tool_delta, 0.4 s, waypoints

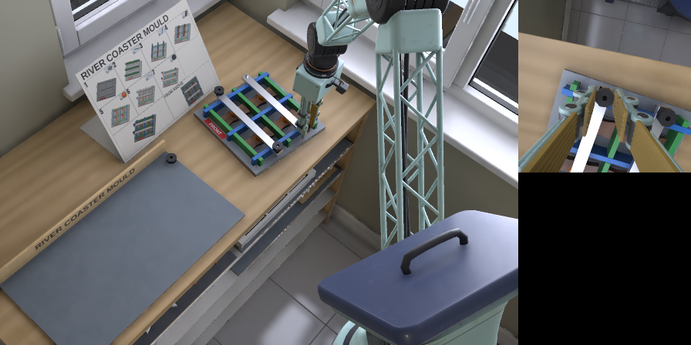R 266 1397 1121, 0 100 0, -61 0 -79, 29. Camera 2289, 8 83 56, 100 -9 0

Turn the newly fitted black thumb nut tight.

R500500500500500556492
